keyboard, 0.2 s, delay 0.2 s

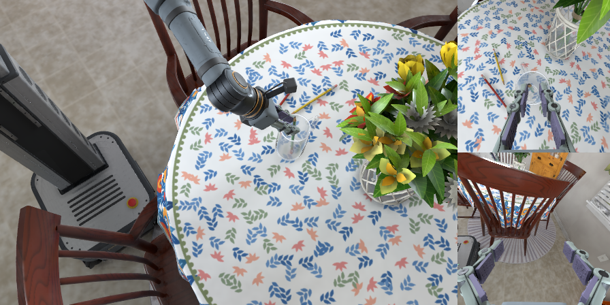R -539 734 -225, 85 48 21, 37 -26 -89, 106. L 123 831 410, 63 77 6, 22 -11 -97, 22. Camera 997, -3 93 38, 100 3 0

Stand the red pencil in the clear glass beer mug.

L> a3 r26 w6 i5 e4 l1
